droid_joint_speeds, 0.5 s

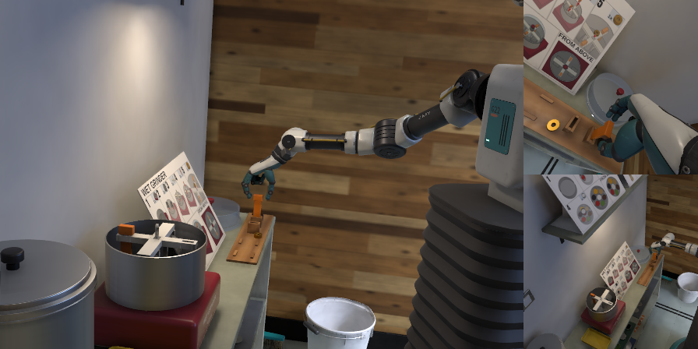R joints 17 55 54 59 -48 -10, 423 -696 119, -1 1 -100, 93 -36 -1, 46, tips 15 16 124, 23 77 125, 7 77 125, -10 40 66, -22 39 60. Torso joints 359. Base. Camera 858 1055 692, -23 -93 -27, -97 22 8

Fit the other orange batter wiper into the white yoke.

[0.00, -0.01, -0.01, 0.00, 0.01, -0.01, 0.53, 0.000, 0.000, 0.000, 0.000, 0.000, 0.000, 0.000, 0.000, 0.000, 0.000, 0.000, 0.000, 0.000, 0.000, 0.000, 0.000, 0.000, 0.000, 0.000]
